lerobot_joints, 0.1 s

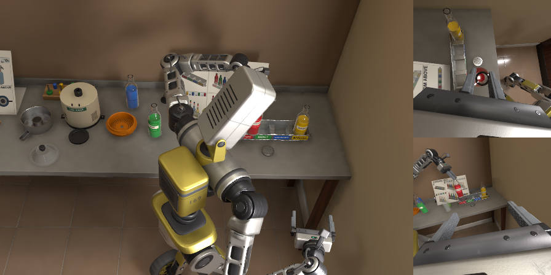R joints -35 26 71 133 -51 82 -53, 249 -324 299, 65 75 -16, 76 -64 7, 110. L joints 90 71 -68 122 -81 78 5, 418 214 298, 34 -38 -86, -74 -67 0, 27. Torso joints 405. Base. Camera -548 -783 1588, 39 54 -75, 85 -52 6
{"right_j1.pos": -34.7, "right_j2.pos": 26.3, "right_j3.pos": 70.9, "right_j4.pos": 133.3, "right_j5.pos": -51.0, "right_j6.pos": 82.3, "right_j7.pos": -53.4, "right_grip.pos": 100, "left_j1.pos": 89.5, "left_j2.pos": 70.8, "left_j3.pos": -68.3, "left_j4.pos": 121.5, "left_j5.pos": -81.0, "left_j6.pos": 77.6, "left_j7.pos": 4.6, "left_grip.pos": 24, "t1.pos": 404.8, "forward.pos": 0.0, "left.pos": 0.0, "turn_left.pos": 0.0}

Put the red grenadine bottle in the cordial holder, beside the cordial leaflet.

{"right_j1.pos": -34.8, "right_j2.pos": 26.2, "right_j3.pos": 70.9, "right_j4.pos": 133.3, "right_j5.pos": -51.1, "right_j6.pos": 82.3, "right_j7.pos": -53.4, "right_grip.pos": 100, "left_j1.pos": 83.1, "left_j2.pos": 78.1, "left_j3.pos": -68.7, "left_j4.pos": 121.5, "left_j5.pos": -74.7, "left_j6.pos": 74.4, "left_j7.pos": -17.4, "left_grip.pos": 0, "t1.pos": 404.9, "forward.pos": 0.0, "left.pos": 0.0, "turn_left.pos": 0.0}
